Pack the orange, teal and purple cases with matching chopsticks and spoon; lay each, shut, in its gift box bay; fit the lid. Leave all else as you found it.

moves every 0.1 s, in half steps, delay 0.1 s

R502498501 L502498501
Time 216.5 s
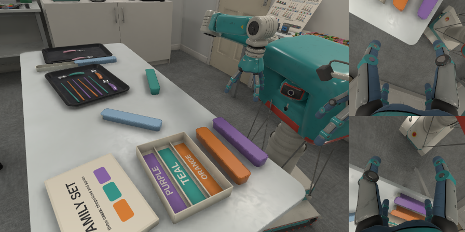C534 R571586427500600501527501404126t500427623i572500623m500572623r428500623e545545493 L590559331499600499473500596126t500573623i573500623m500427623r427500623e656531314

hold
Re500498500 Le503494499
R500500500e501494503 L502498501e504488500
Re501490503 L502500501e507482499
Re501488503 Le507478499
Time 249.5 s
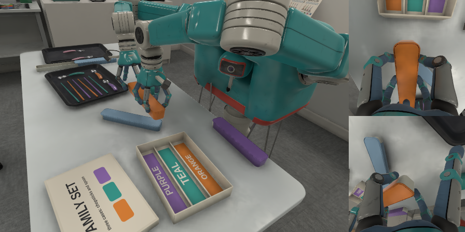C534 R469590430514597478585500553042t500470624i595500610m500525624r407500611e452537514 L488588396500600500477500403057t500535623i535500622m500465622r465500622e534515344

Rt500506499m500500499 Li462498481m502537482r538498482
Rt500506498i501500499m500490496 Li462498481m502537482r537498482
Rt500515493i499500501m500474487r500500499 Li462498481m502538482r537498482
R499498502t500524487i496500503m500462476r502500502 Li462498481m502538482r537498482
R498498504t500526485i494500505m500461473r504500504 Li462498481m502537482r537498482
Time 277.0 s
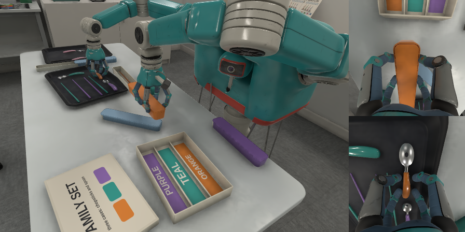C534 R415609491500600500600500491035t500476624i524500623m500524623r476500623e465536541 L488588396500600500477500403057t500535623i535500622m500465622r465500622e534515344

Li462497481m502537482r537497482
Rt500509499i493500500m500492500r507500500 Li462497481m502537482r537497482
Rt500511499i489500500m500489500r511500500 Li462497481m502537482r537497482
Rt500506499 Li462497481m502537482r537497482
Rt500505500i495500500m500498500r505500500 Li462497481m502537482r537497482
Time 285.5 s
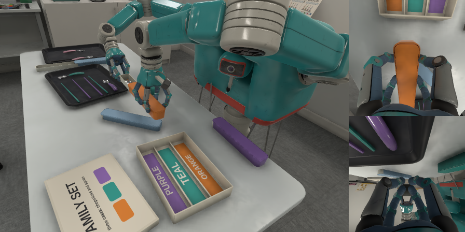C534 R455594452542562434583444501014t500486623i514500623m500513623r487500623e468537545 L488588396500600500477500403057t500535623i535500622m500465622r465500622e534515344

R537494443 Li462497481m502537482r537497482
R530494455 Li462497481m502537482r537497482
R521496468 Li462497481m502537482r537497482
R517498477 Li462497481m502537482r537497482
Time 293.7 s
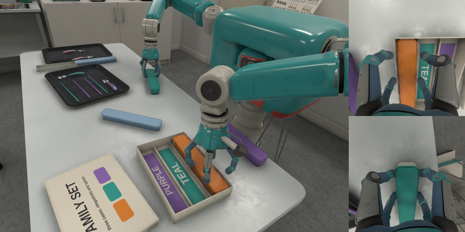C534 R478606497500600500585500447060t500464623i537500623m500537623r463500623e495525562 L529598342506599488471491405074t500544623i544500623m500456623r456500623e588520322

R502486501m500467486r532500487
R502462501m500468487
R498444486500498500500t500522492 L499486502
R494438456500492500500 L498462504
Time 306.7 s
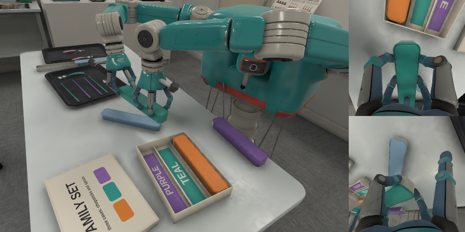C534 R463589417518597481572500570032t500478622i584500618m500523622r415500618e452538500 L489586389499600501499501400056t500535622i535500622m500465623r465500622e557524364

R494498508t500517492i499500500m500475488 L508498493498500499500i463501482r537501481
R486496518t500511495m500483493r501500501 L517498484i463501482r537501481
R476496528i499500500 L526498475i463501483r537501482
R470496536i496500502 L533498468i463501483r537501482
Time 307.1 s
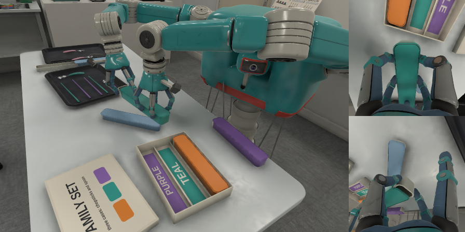C534 R461589419518597481572500570033t500477622i583500619m500523623r416500618e452538502 L491587387499600500499500400056t500535622i535500622m500465623r465500622e559523362

R466496539i495500503r499500500e506488532 L536498465i463501483r537501482
R463496540 L537498463i463501483r537501482
R464496538 L537496463i463501483r537501482
R468496535i499500500r501500500 L535496468i463501483r537501482
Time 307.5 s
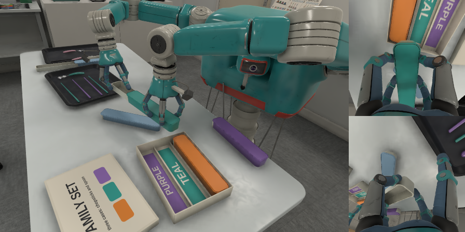C534 R453589427518597481572500570033t500477622i579500621m500523623r417500619e454536509 L498587379499600500499500400056t500535622i535500622m500465623r465500622e565521352

R474496532 L530498473i463501483r537501482
R485496519r503500502 L518498482i463501482r537501481
R494498508i498500501r504500502 L508498493i463501483r537501482
R498498504 Li463501483r537501482
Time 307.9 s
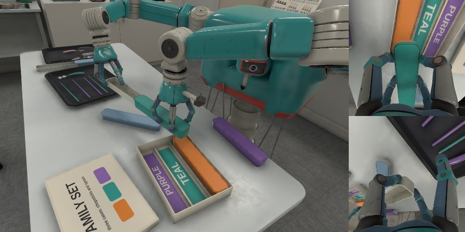C534 R447589433518597481572500570033t500477622i578500621m500523623r418500619e455535514 L504587373499600500499500400056t500535622i535500622m500465623r465500622e571520346

Rr502500501 Li463501483r537501482
Rr502500501 Li463501482r537501481
Li463501482r537501481
Li463501482r537501481
Rt500504500i499500500m500491498r502500501 Li463501482r537501481
Rt500485505m500512504r503500501 Li463502482r537501481
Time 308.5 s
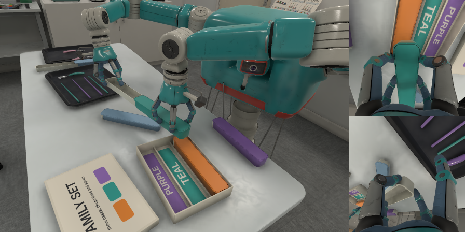C534 R447589433518597481572500570033t500477622i575500622m500523623r422500621e455535514 L504587373499600500499500400056t500535622i535500622m500465623r465500622e571520346

Rt500466505i498500501m500535505r504500502 Li463502482r537502481
Rt500458500i498500501m500539502 Li463502482r537502481
Rt500466496m500538496r502500501 Li463502483r537502482
Li463502483r537502482
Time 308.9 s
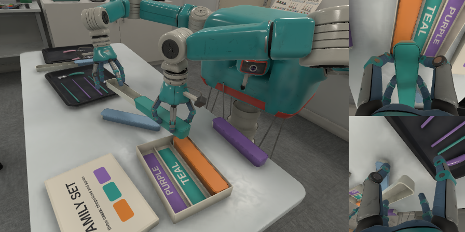C534 R447589433518597481572500570102t500440627i573500623m500555628r426500623e455535514 L504587373499600500499500400056t500535622i535500622m500465623r465500622e571520346

Rt500492497r501500500 Li463502483r537502482
Rt500497499 Li463502482r537502481
R501492503t500503500i496500500m500497499r504500500 Li463502482r537502481
R496472507t500513500i488500500m500489500r512500500 Li463502483r537502482
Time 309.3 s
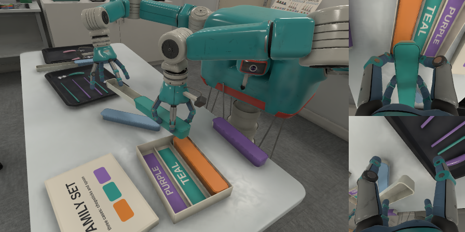C534 R447589433518597481572500570126t500428623i573500623m500572623r428500623e455535514 L504587373499600500499500400056t500535622i535500622m500465623r465500622e571520346

R492452511t500512500i488500500m500489500 Li463502483r537502482
R492444511t500509499i489500499m500489499r510500499 Li463502482r537502481
R493446510t500506499i489500499m500490499r510500499 Li463502482r537502481
R494458511503502499500t500505500i489500500m500489500r511500500 Li463502482r537502481
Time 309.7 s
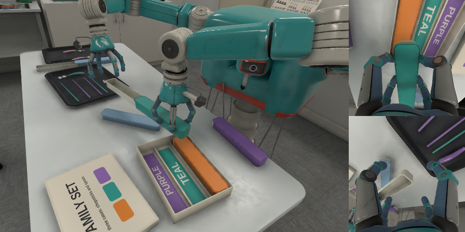C534 R445579435518597481572500570103t500441623i558500623m500558623r441500623e456532515 L504587373499600500499500400056t500535622i535500622m500465623r465500622e571520346

R492474516504508500500t500505500i488500500m500488500r512500500 Li463502483r537502482
R478498534506520501500t500506500i487500500m500488500r512500500 Li463502483r537502482
R461522556511532501500t500507500i488500500m500488500r512500500e513488532 Li463502482r537502481
R446538578517544502500t500508500i488500500m500488500r512500500 Li463502482r537502481
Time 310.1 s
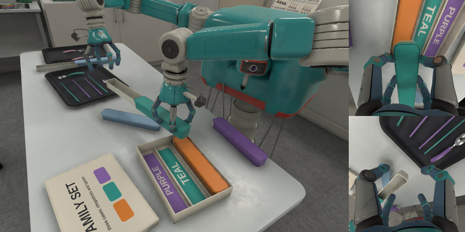C534 R441577441516597483579498561083t500448623i544500623m500544623r455500623e457530517 L504587373499600500499500400056t500535622i535500622m500465623r465500622e571520346

R437546589518552505500t500509500i488500500m500488500r512500500 Li463502482r537502481
R434552596517556507500t500509500i488500500m500488500r512500500 Li463502482r537502481
R433550598519556508500t500512500i488500500m500488500r512500500 Li463502482r537502481
R440544588516550508500t500512500i488500500m500488500r512500500 Li463502482r537502481
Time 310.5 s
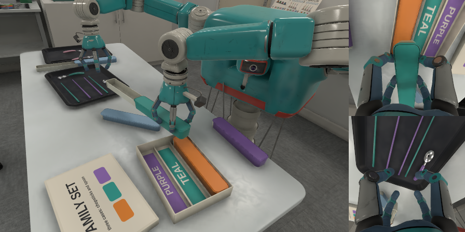C534 R426588461507599492597495525058t500459623i530500623m500531623r469500623e460529526 L504587373499600500499500400056t500535622i535500622m500465623r465500622e571520346

R449538575511542508500t500512500i488500500m500488500r512500500 Li463502482r537502481
R462526555508532506500t500513500i494500500m500494500r506500500 Li463502482r537502481
R477516535504520505500t500513500i495500500m500495500r506500500 Li463502482r537502481
R489506517503510504500t500503499i494500498m500494498r506500498 Li463502482r537502481
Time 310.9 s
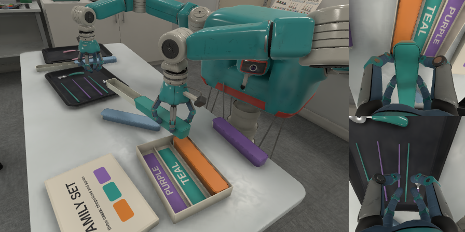C534 R416596475501600499600499496031t500475623i519500623m500520623r480500623e462530530 L504587373499600500499500400056t500535622i535500622m500465623r465500622e571520346

R496500507502504501500t500510495i482500492m500482492r519500492 Li463502482r537502481
Rt500503499i496500499m500496499r504500499 Li463502482r537502481
R502498501500500500500t500510497i490500495m500490495r510500495 Li463502482r537502481
Rt500498503i509500504m500508504r492500504 Li463502482r537502481
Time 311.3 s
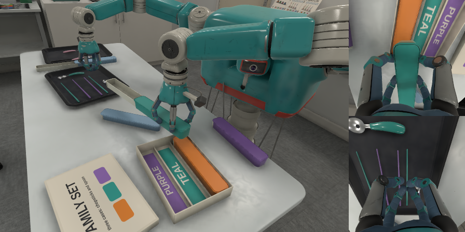C534 R414597476500600500600500493013t500483621i509500620m500510620r490500620e462530530 L504587373499600500499500400056t500535622i535500622m500465623r465500622e571520346

Rt500499502m500508503r492500503 Li463502482r537502481
R502500501 Li463502482r537502481
R505518498 Li463502482r537502481
R508538493 Li463502482m501538482r537502481
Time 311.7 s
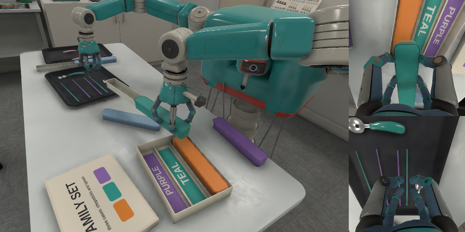C534 R414597476500600500600500493020t500483623i516500623m500516623r484500623e462530530 L504587373499600500499500400056t500535622i535500622m500465623r465500622e571520346

R508544493 Li463502482m501538482r537502481
R506542497 Li463502482m501538482r537502481
R504532500 L502496501i463502482m501538482r537502481
R503522499 Li463502482m501538482r537502481
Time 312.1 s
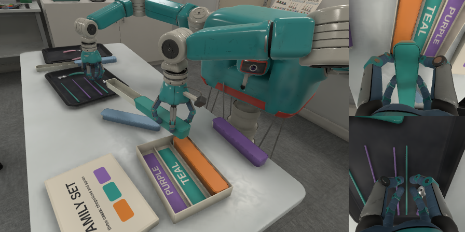C534 R416607475500600500600500493021t500483623i517500623m500517623r483500623e461534529 L504587373499600500499500400056t500535622i535500622m500465623r465500622e571520346

R502510501 Li463502482m501538482r537502481
Li463502482m501538482r537502481
Li463502482m501538482r537502481
Li463502482m501538482r537502481
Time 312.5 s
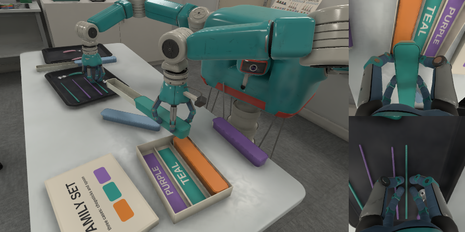C534 R416609475500600500600500493021t500483623i517500623m500517623r483500623e461535529 L505587373499600500499500400056t500535622i535500622m500465623r465500622e571520346

Rt500504500i496500500m500497500r504500500 Li463502482m501538482r537502481
Rt500505500m500496500 Li463502482m501538482r537502481
Rt500505500i495500500m500496500r505500500 Li463502482m501538482r537502481
Rt500505500i495500500m500496500r505500500 Li463502482m501538482r537502481
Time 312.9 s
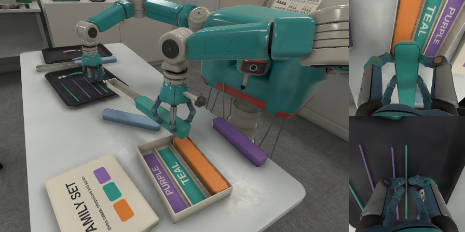C534 R416609475500600500600500493014t500487623i514500623m500515623r486500623e461535529 L505587373499600500499500400056t500535622i535500622m500465623r465500622e571520346

Rt500505500i495500500m500496500r505500500 Li463502482m501538482r537502481
Rt500505500i495500500m500496500r505500500 Li463502482m501538482r537502481
Rt500505500i495500500m500495500r505500500 Li463502482m501538482r537502481
R502502501t500499500i501500500m500495500r505500500 Li463502482m501538482r537502481
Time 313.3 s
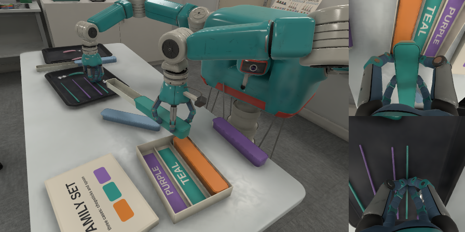C534 R416609475500600500600500493006t500492624i509500623m500511623r490500623e461535529 L505587373499600500499500400056t500535622i535500622m500465623r465500622e571520346

Rt500502499i498500499m500498499r502500499 Li463502482m501538482r537502481
Rt500507496i490500495m500492495r509500495 Li463502482m501538482r537502481
R501500503i489500495m500493495r508500495 Li463502482m501538482r537502481
R502490501i491500495 Li463502482m501538482r537502481
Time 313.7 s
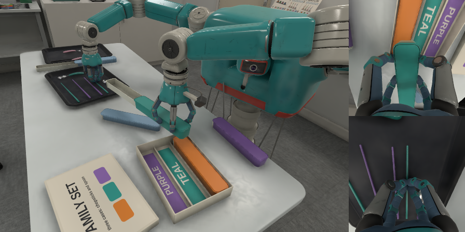C534 R416609475500600500600500493002t500493623i508500623m500508623r492500623e461535529 L505587373499600500499500400056t500535622i535500622m500465623r465500622e571520346

R502480501i491500495m500492496r509500495 Li463502482m501538482r537502481
R500474500t500507496i490500494m500491495r511500494 Li463502482m501538482r537502481
R502476501i489500493m500490494r512500493 Li463502482m501538482r537502481
R502486501t500509495i487500492m500489493r513500492 Li463502482m501538482r537502481
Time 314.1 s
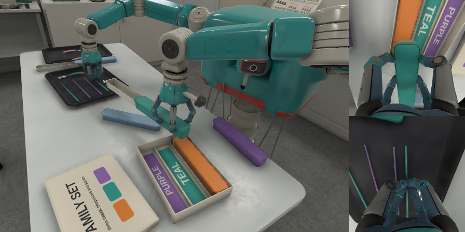C534 R416606475500600500600500493001t500494623i507500623m500508622r492500623e461534529 L505587373499600500499500400056t500535622i535500622m500465623r465500622e571520346

Rt500509494i486500491m500487492r515500491 Li463502482m501538482r537502481
Rt500510494i485500491m500486492r516500490 Li463502482m501538482r537502481
Rt500511493i484500490m500485491r517500489 Li463502482m501538482r537502481
R502492501t500512493i483500489m500484490r518500488 Li463502482m501538482r537502481
